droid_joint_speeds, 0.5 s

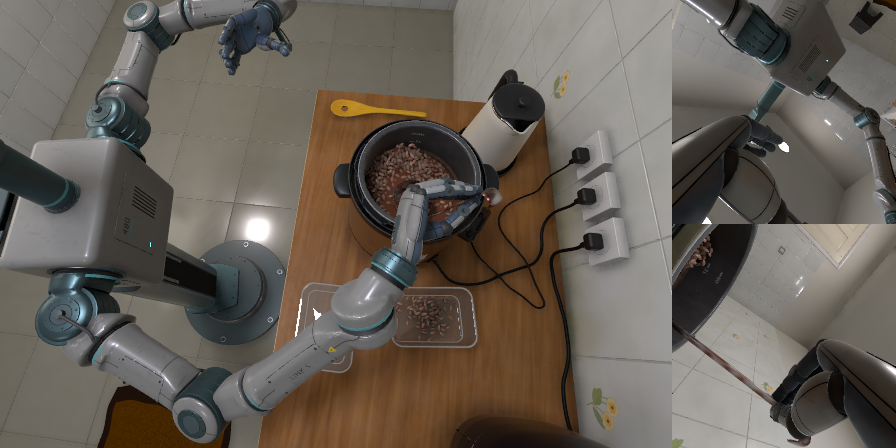R joints 83 37 130 74 109 34 53, 737 -87 1316, 97 26 3, -26 94 23, 0, tips 13 37 123, 20 49 119, 6 51 124, -13 50 120, -27 51 106. L joints 100 89 90 96 57 -120 -135, 406 269 1241, 35 -90 26, 94 35 -4, 93, tips 15 10 122, 22 -104 119, 4 -105 123, -13 -105 120, -28 -102 98. Torso joints 787. Camera 550 -272 1754, -1 33 -94, 100 -5 -2

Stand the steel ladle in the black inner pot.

[-0.21, 0.07, 0.02, 0.09, 0.48, -0.26, -0.18, 1.00, 0.002, -0.001, -0.002, 0.000, 0.000, 0.000, -0.001, 0.001, 0.001, 0.000, -0.003, -0.001, 0.000, 0.000, 0.000, 0.00, 0.00, 0.00, 0.00, 0.00, 0.00, 0.00, 0.00, 0.000, 0.000, 0.000, 0.000, 0.000, 0.000, 0.000, 0.000, 0.000, 0.000, 0.000, 0.000, 0.000, 0.000, 0.000, -0.002]
